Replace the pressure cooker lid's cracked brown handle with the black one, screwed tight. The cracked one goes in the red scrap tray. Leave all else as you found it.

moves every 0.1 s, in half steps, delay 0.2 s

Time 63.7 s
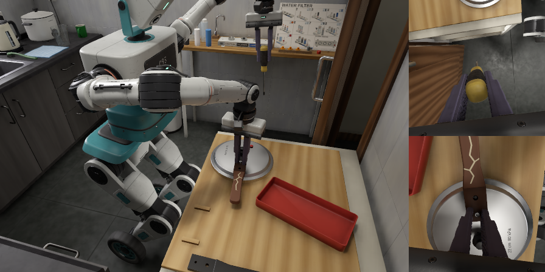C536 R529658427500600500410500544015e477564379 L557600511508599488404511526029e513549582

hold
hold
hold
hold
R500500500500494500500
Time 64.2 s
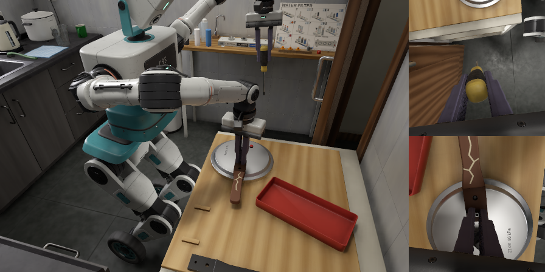C536 R529658427500600500410500544008e477564379 L557600511508599488404511526029e513549582

R500500500500458500500
R500500500500416500500
R500500500500396500500
R500500500500390500500
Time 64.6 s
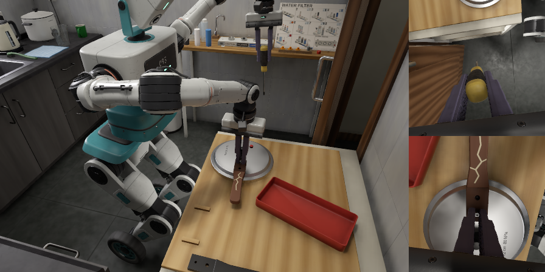C536 R529658427500600500401500514008e477566378 L557600511508599488404511526029e513549582

R500500500500390500500
R500500500500390500500
R502500499500390500500e499508496
R502500499500390500500
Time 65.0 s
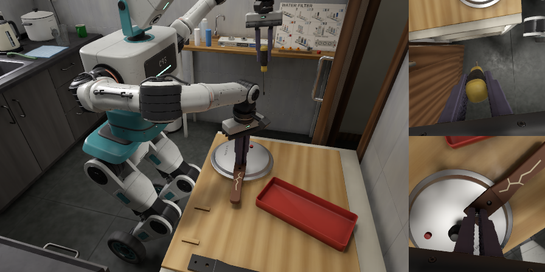C536 R528658427500600500422500437008e477570376 L557600511508599488404511526029e513549582

R502500499500390500500
R502500499500390500500
R500500500502390499500
R501500502502390499500
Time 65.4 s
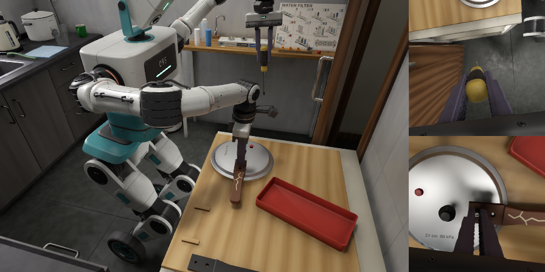C536 R528658427499600500494499400008e477572376 L557600511508599488404511526029e513549582

R501500502500390500500e499504498
R501500502500390500500
R501500502500390500500
R501500502502390499500
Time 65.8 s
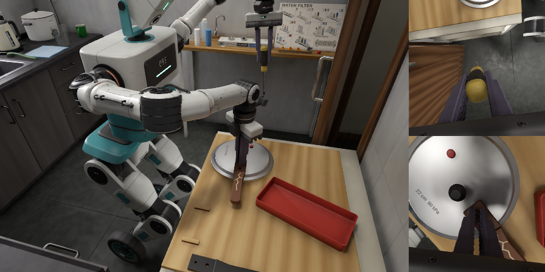C536 R528658427500600500569500428008e477574375 L557600511508599488404511526029e513549582

R501500502502390499500
R501500502500390500500
R499500502500388500500e500502500
R499500502501388502500
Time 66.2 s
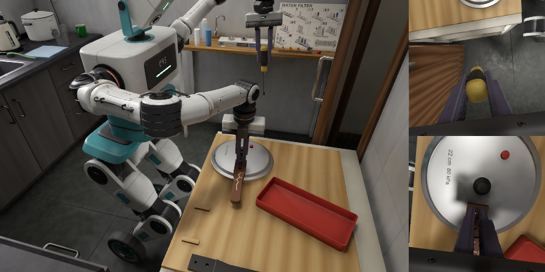C536 R529658427500600500600500502008e477577374 L557600511508599488404511526029e513549582

R499500502501390502500
R499500502500390500500
R498500501500390500500
R498500501501390502500
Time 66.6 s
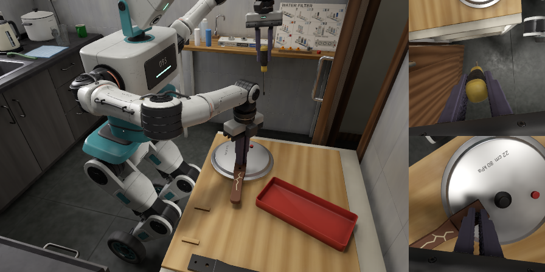C536 R529658427500600500566500575008e477578374 L557600511508599488404511526029e513549582

R498500501501390502500e500500500
R498498501500390500500
R498496501500390500500
R498496501500394500500
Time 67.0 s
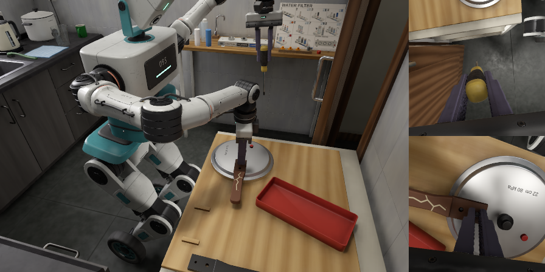C536 R529658427500600500489500599008e477579373 L557600511508599488404511526029e513549582

R500496500500432500500
R500496500500474500500
hold
hold
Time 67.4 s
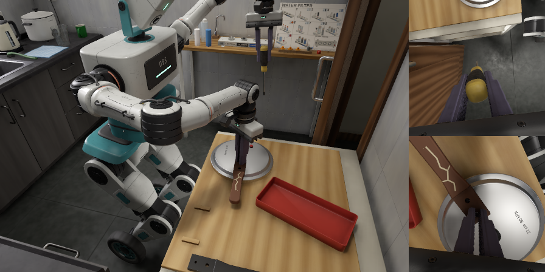C536 R528658427500600500442500581008e477580373 L557600511508599488404511526029e513549582

R500500500500500500500
hold
hold
hold
R500500500500500500510
R500500500500500500507
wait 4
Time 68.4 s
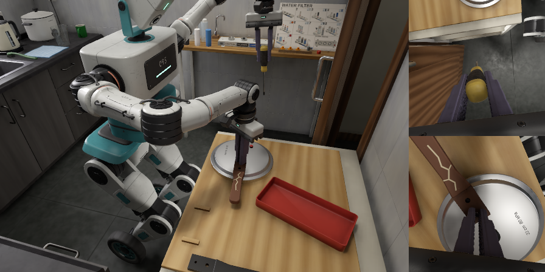C536 R528658427500600500441500581018e477580373 L557600511508599488404511526029e513549582

R500500500500502500500
R500498500500534500500
R500496500500578500500
R500498500500602500500
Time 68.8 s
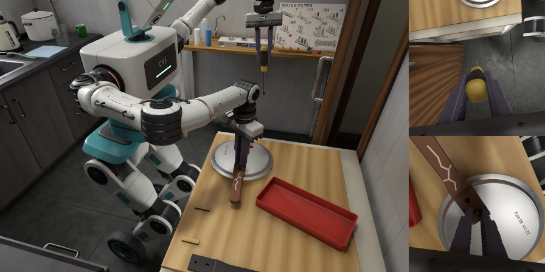C536 R529657427500600500450500586015e477580373 L557600511508599488404511526029e513549582

R500500500500608500500
R500500500500610500500e501492502
R500500500500610500500
R500500500500610500500
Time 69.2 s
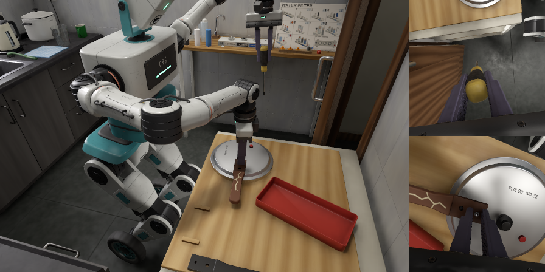C536 R529657427500600500526500596015e477579373 L557600511508599488404511526029e513549582

R499500498500610500500
R500500500500610500500e501488504
R500500500500612500500
R500500500500612500500
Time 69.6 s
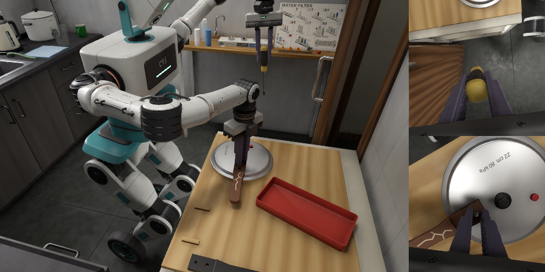C536 R529657427500600500589500546015e477577374 L557600511508599488404511526029e513549582

R500502500500610500500
R500500500500610500500
R500500500500610500500e498488501
R500500500499610498500
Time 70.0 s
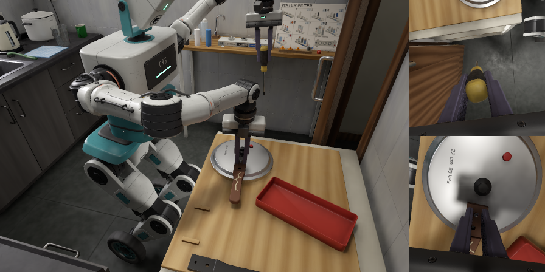C536 R529657427500600500594500465015e477576374 L557600511508599488404511526029e513549582

R500500500499610498500
R500500500500610500500
R500500500500610500500e499486502
R500500500500610500500
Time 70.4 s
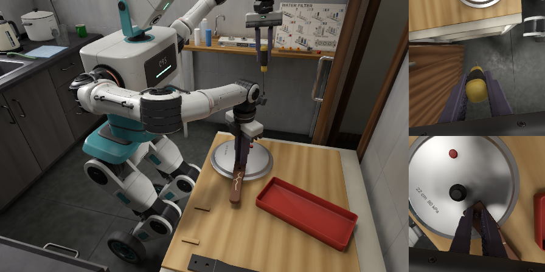C536 R529657427500600500538500407015e477574375 L557600511508599488404511526029e513549582

R498500501500610500500
R500502500500610500500
R500500500500610500500
R500500500500610500500e500482506
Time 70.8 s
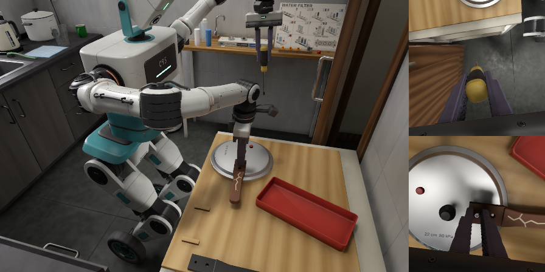C536 R528658427500600500457500410015e477572376 L557600511508599488404511526029e513549582

R500500500500610500500
R500500500500610500500
R500500500500610500500
R500500500500610500500
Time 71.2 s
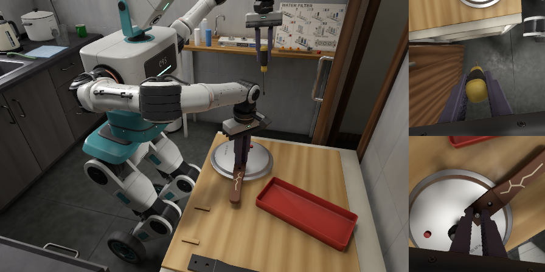C536 R529658427500600500405500470015e477568377 L557600511508599488404511526029e513549582

R500500500498608501500
R500500500500576500500
R500500500500532500500
R499500498500508500500
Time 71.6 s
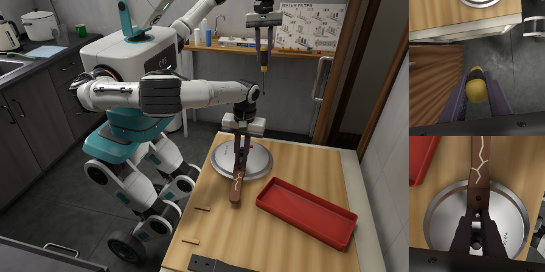C536 R529658427500600500409500541015e477566378 L557600511508599488404511526029e513549582

R500500500500500500485
hold
hold
hold
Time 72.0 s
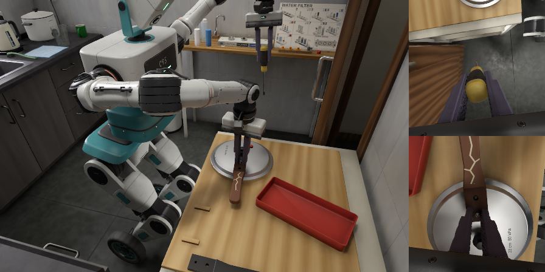C536 R529658427500600500410500544015e477566378 L557600511508599488404511526029e513549582

R500500500
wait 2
R500500500500468500500
R500500500500422500500
R500500500500398500500
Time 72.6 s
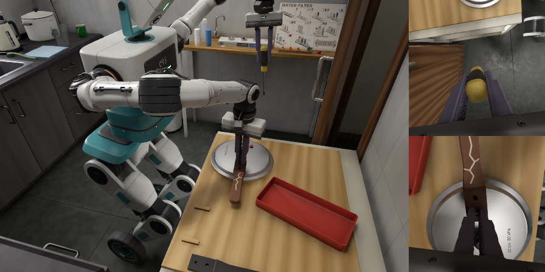C536 R529658427500600500409500541007e477566378 L557600511508599488404511526029e513549582

R500500500500392500500e501512496
R500500500500390500500
R500500500500390500500
R500500500500390500500
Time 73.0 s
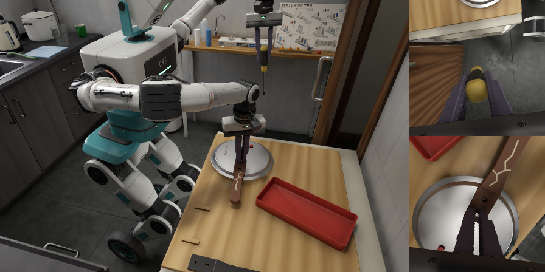C536 R528658427500600500405500468007e477569376 L557600511508599488404511526029e513549582

R502500499500390500500
R502500499500390500500e499506498
R502500499500390500500
R502500499500390500500
